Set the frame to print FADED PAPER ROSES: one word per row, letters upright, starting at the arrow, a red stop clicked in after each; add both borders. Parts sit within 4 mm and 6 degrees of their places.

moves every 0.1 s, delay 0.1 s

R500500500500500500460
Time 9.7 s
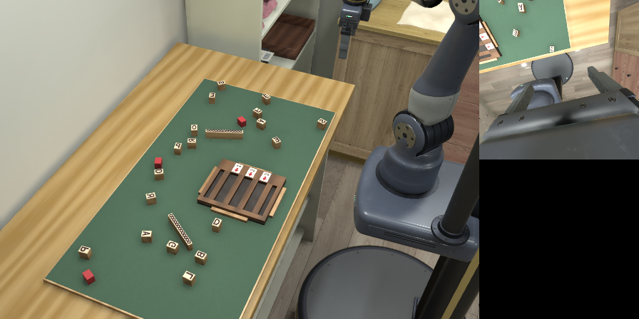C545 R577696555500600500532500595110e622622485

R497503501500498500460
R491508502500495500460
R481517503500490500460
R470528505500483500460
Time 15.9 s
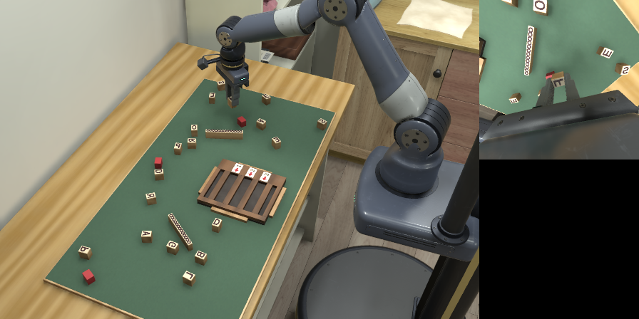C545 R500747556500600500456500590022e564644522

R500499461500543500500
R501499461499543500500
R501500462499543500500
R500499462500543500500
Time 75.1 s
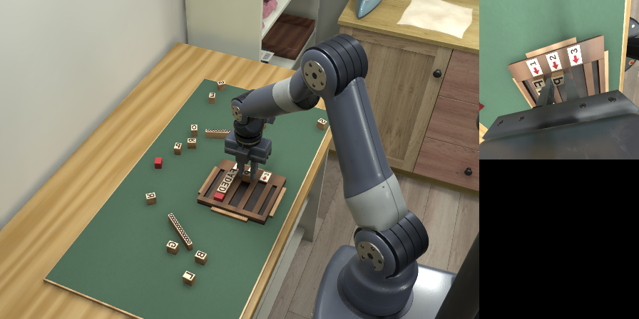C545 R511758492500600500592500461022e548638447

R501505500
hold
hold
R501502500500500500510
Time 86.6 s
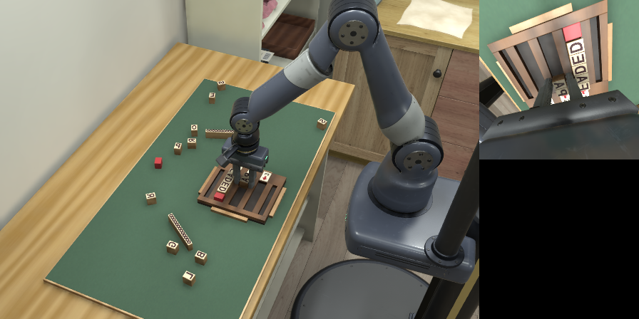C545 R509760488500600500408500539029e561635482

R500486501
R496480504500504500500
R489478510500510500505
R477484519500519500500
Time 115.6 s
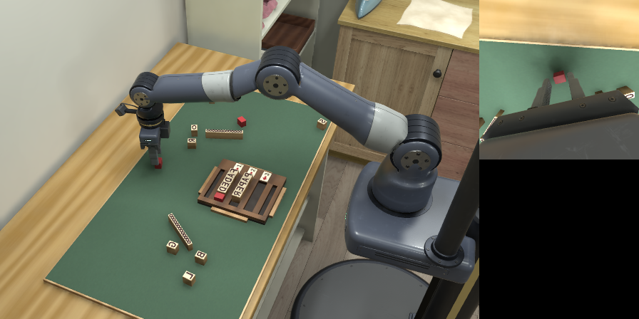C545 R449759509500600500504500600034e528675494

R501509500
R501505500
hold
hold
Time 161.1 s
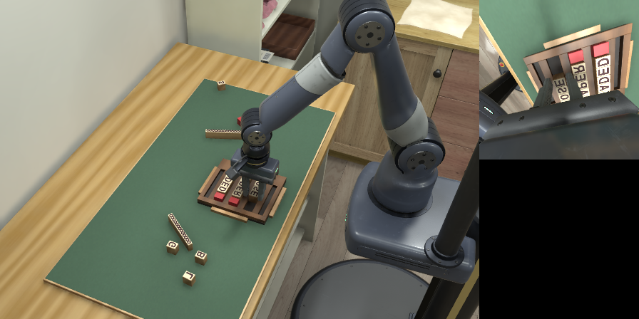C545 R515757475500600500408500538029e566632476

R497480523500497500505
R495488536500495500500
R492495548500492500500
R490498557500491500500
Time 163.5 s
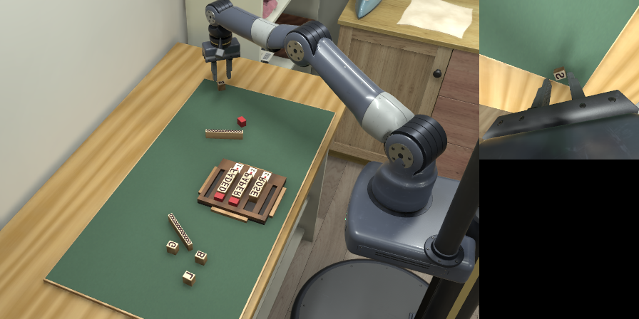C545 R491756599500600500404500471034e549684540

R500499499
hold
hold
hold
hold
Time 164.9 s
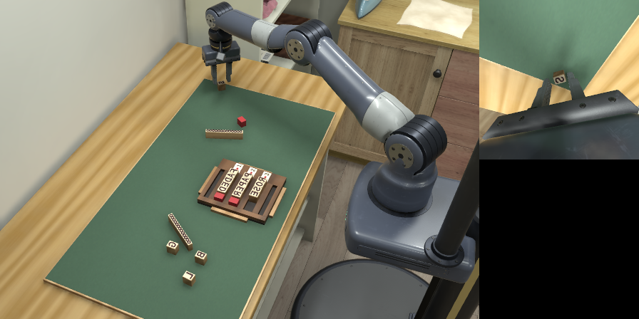C545 R491758598500600500405500469034e549683539

R501511499
R501507500
hold
hold
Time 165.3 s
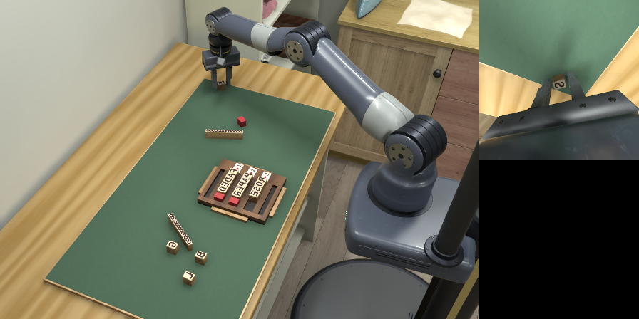C545 R491762597500600500405500468034e549684539

R501499499500500500475
hold
hold
hold
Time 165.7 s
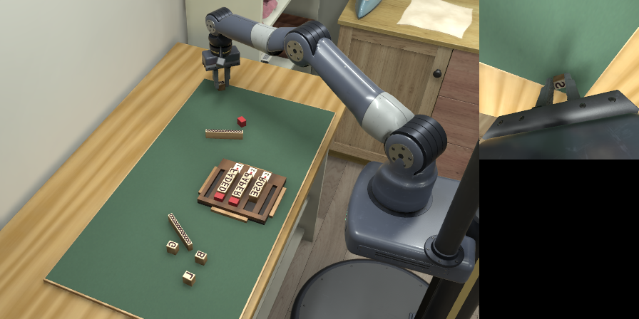C545 R491762597500600500405500468023e549684539

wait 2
R501495499
R501489499
R501482498
R501478494
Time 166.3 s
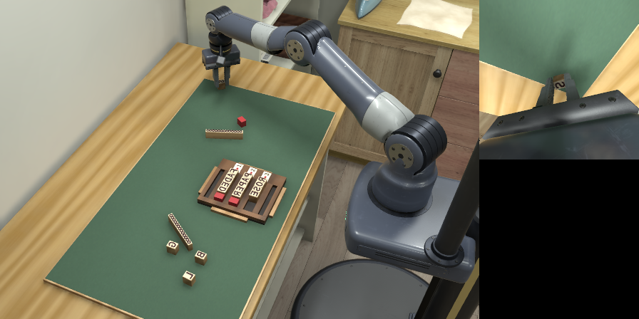C545 R491760597500600500405500468022e549683539

R503476482500503500500
R506477469500505500500
R508483454500507500500
R510490441500509500500
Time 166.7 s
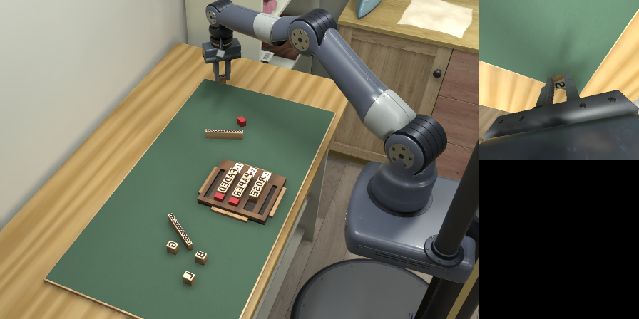C545 R492751590500600500404500472022e551671533

R511495434500511500500
R512498433499511500500
R512500433499510500500
R513500434499510500500
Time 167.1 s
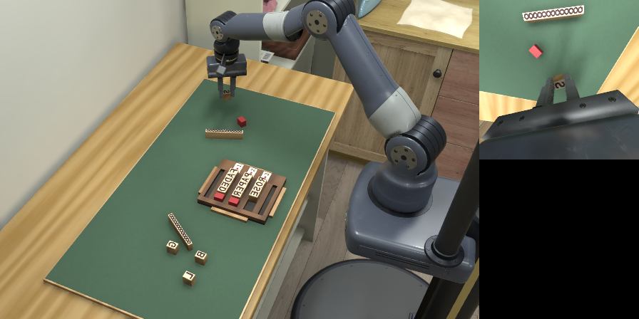C545 R496748563500600501401500487022e557650518

R512499434499511500500
R512499432499511500500
R512500433499511499500
R512500434499511499500
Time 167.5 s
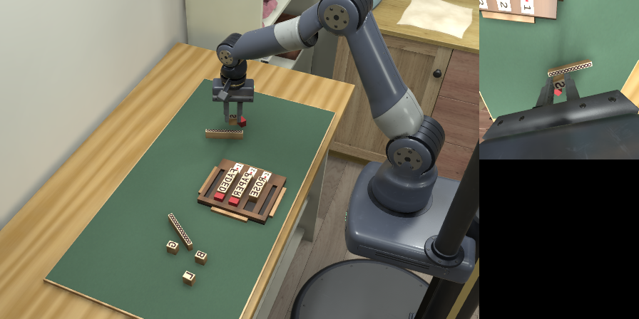C545 R502748534499600500400499503022e562639502

R511499433499510500500
R511499434500510500500
R512500433500511500500
R511500434499511500500
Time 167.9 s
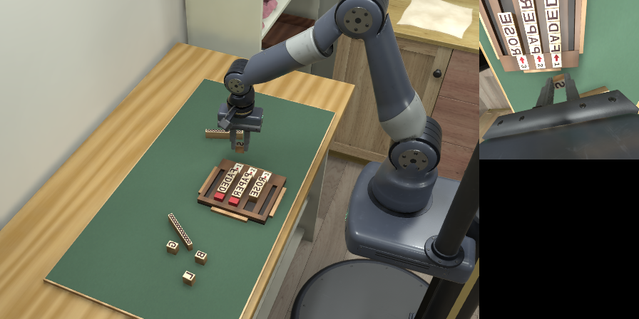C545 R507748505500600501402500519022e567632489

R510501438499510500500
R509504443499509500500
R508507455499507500500
R505509470499505500500
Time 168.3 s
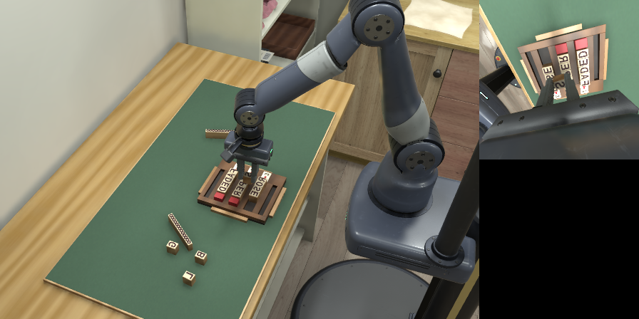C545 R512749478500600501406500534022e571630477

R502510485
R501510495
R500508500
R500505501
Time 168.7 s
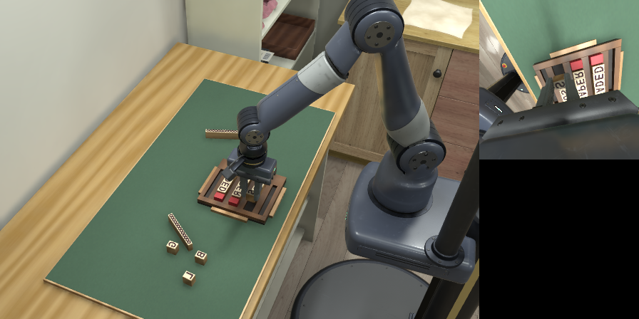C545 R513753470500600500408500538022e569631474

hold
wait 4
R501500501
R501500502
hold
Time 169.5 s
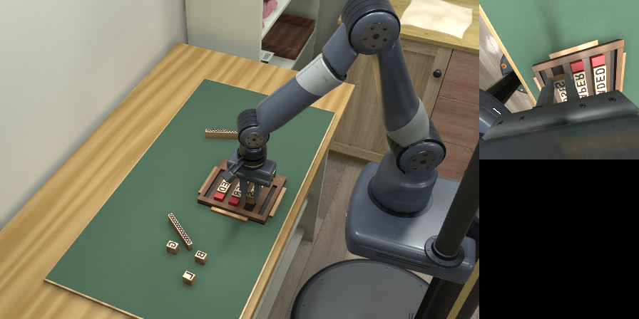C545 R513755470500600500408500538022e568631474

hold
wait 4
R501503501
R502506502
R502507502
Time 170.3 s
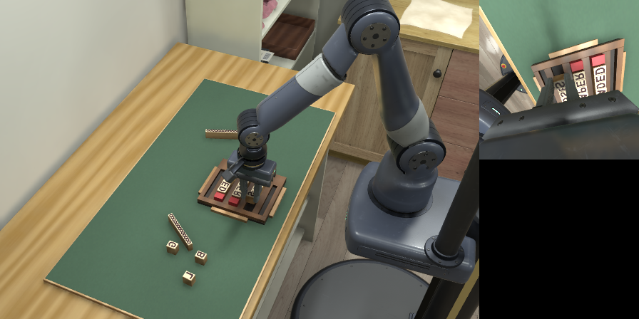C545 R513755470500600500408500538022e567632474

R501507501
R501508501
R501509502
hold
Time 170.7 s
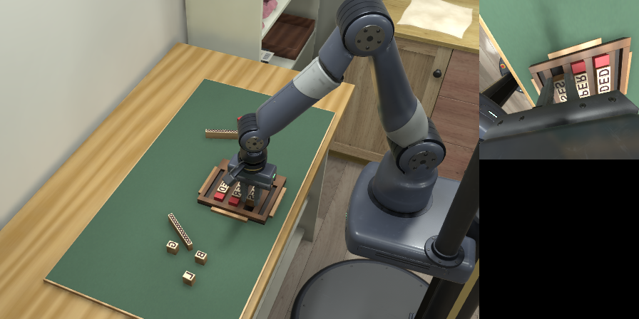C545 R514759471500600500408500538022e565633474

R501501501
hold
hold
R501501501500500500510
R501501501500500500507
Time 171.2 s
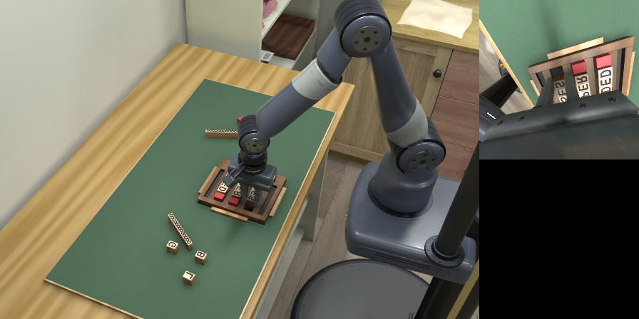C545 R514760471500600500408500538022e564633474

hold
hold
R500496500
R500489500
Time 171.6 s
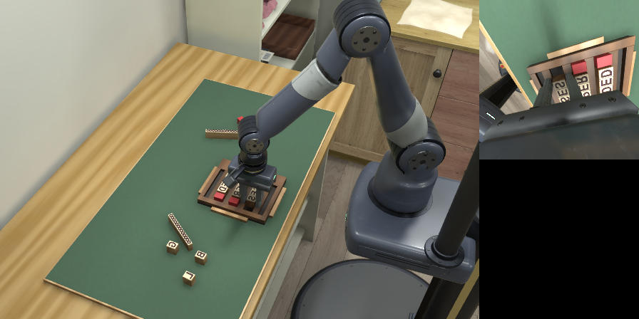C545 R514760471500600500408500538029e564634474

R500483504500501500500
R501478510500503500500
R500480522500505500505
R499488536500507500500
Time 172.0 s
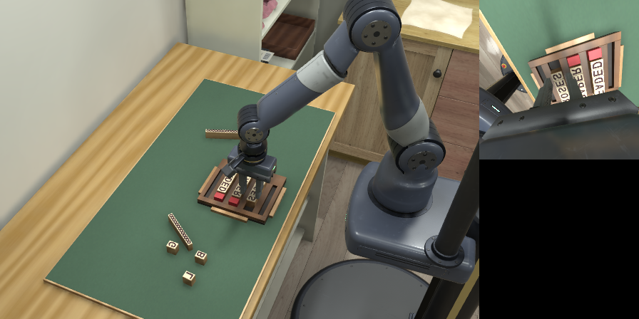C545 R513753474500600500409500541029e569631475

R497495549500510500500
R496498557500512500500
R497500561500512500500
R497500561500512500500
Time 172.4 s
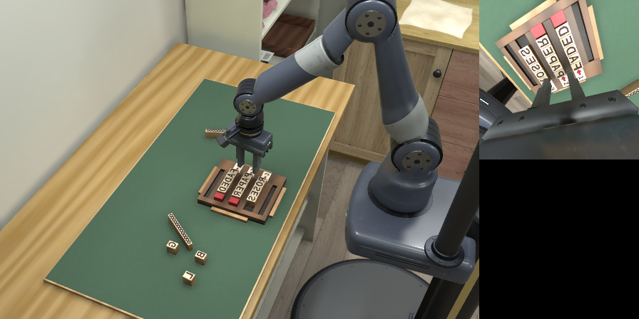C545 R512750496500600500416501554034e570631483

R497500561501513500500
R497500562501513500500
R497500561501513500500
R496501561501513500500
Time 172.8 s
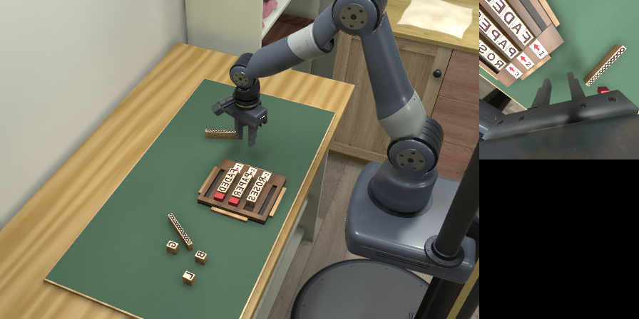C545 R510751522500600499428501569034e567634495

R496503559501512500500
R497506556500512500500
R498508548500510500500
R499510535501507501500
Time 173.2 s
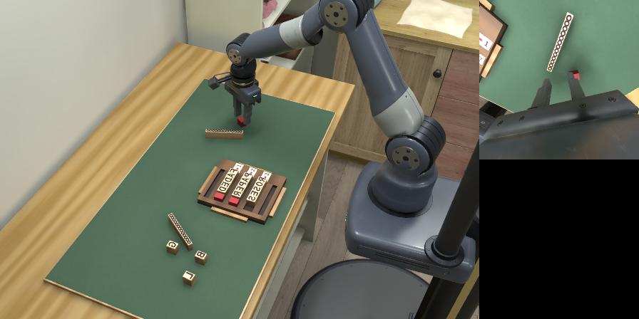C545 R508753547500600499442501581034e563641508

R499509520501504501500
R500506508501502500500
R500503501
hold
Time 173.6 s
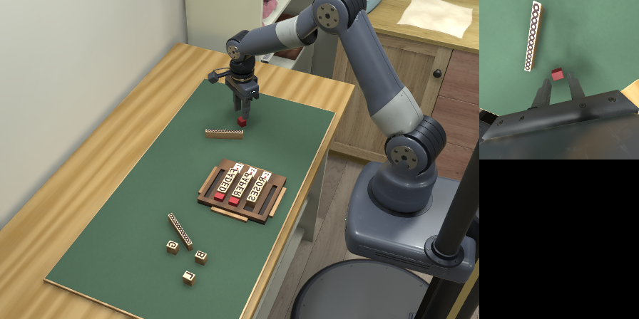C545 R507756555500600500447500585034e560646515

hold
R501500500
hold
hold
hold
R501499499
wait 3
R500503498
R500506497500499500500
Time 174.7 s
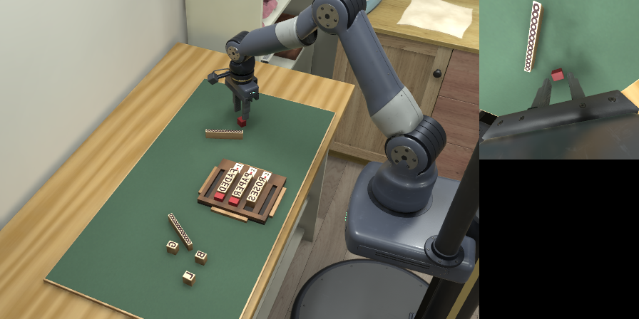C545 R507756555500600500446500584034e560646515

R500508496
R499508496500499500500
R500509498
R501509499
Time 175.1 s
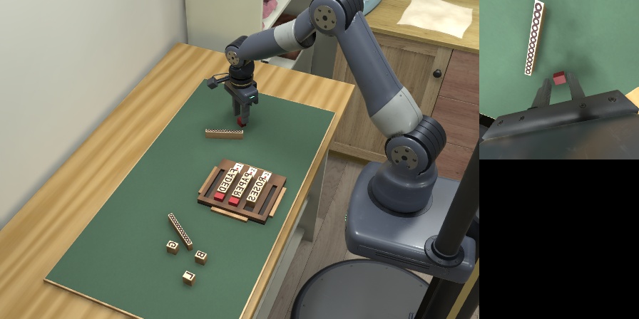C545 R506760553500600500445500584034e559647515

R501505500
hold
hold
R501500499500500500475
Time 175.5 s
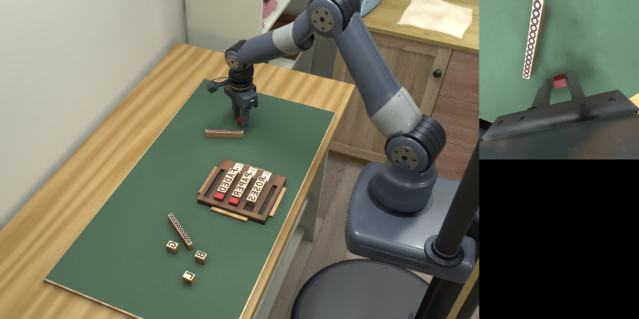C545 R506762553500600500445500584034e558648516

hold
hold
R501499500
hold
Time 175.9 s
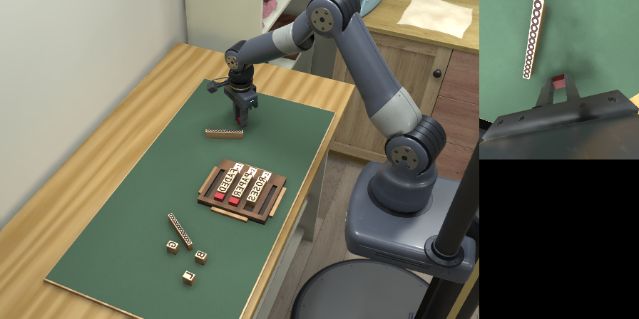C545 R506762553500600500445500584023e558648516

hold
R501494500
R501489500
R501482498
R501477495500499500500
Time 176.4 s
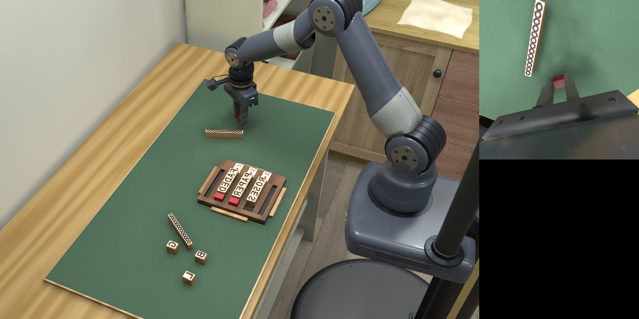C545 R506759553500600500445500584022e559647515

R501476485500497500500
R502478473500494500500
R502483459500492500500
R503490448500490500500
